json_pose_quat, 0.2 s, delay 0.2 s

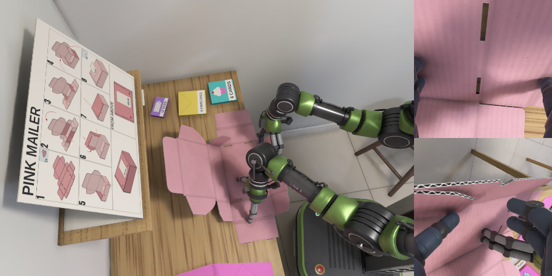R 482 -202 875, -1 66 -75, -50 65 57, 53, tips 0 -36 146, 12 35 147, -12 34 147. L 552 -31 838, 22 3 -98, -25 97 -2, 126, tips 0 76 145, 12 -74 147, -12 -74 147. Base. Camera 603 267 1966, 9 -42 -90, -99 -10 -5
{"right": {"position": [0.482, -0.202, 0.875], "rotation": [0.088, -0.245, 0.904, 0.340], "gripper": 0.053, "thumb": [0.000, -0.036, 0.146], "index": [0.012, 0.035, 0.147], "middle": [-0.012, 0.034, 0.147]}, "left": {"position": [0.552, -0.031, 0.838], "rotation": [0.111, -0.127, 0.986, 0.002], "gripper": 0.126, "thumb": [0.000, 0.076, 0.145], "index": [0.012, -0.074, 0.147], "middle": [-0.012, -0.074, 0.147]}, "base": [0.000, 0.000, 0.000]}

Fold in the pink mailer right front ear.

{"right": {"position": [0.510, -0.206, 0.887], "rotation": [0.111, -0.124, 0.927, 0.335], "thumb": [0.000, -0.035, 0.146]}, "left": {"position": [0.551, -0.029, 0.829], "rotation": [0.112, -0.127, 0.986, 0.002], "gripper": 0.118, "thumb": [0.000, 0.067, 0.148], "index": [0.012, -0.060, 0.151]}}
